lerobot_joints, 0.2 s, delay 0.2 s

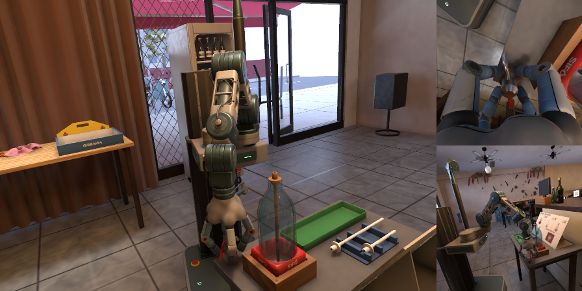R joints -29 55 46 98 0 36 -21, 574 -100 44, 0 0 -100, 100 -8 0, 46, tips 0 -33 156, 33 0 158, 0 32 158, -32 0 158. Torso joints 588. Camera 1227 -229 523, -95 18 -27, 21 97 -9
{"j1.pos": -28.9, "j2.pos": 54.8, "j3.pos": 45.8, "j4.pos": 98.3, "j5.pos": 0.2, "j6.pos": 35.8, "j7.pos": -21.4, "grip.pos": 29, "thumb_x.pos": 0.0, "thumb_y.pos": -33.0, "thumb_z.pos": 156.4, "index_x.pos": 32.5, "index_y.pos": 0.0, "index_z.pos": 158.4, "middle_x.pos": 0.0, "middle_y.pos": 31.7, "middle_z.pos": 157.8, "ring_x.pos": -32.3, "ring_y.pos": 0.0, "ring_z.pos": 158.1, "t1.pos": 587.7}

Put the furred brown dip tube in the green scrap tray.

{"j1.pos": -32.0, "j2.pos": 59.0, "j3.pos": 33.0, "j4.pos": 101.3, "j5.pos": -0.1, "j6.pos": 42.8, "j7.pos": -24.8, "grip.pos": 31, "thumb_x.pos": 0.0, "thumb_y.pos": -34.8, "thumb_z.pos": 157.3, "index_x.pos": 35.1, "index_y.pos": 0.0, "index_z.pos": 157.5, "middle_x.pos": 0.0, "middle_y.pos": 34.7, "middle_z.pos": 157.8, "ring_x.pos": -35.1, "ring_y.pos": 0.0, "ring_z.pos": 157.2, "t1.pos": 586.9}
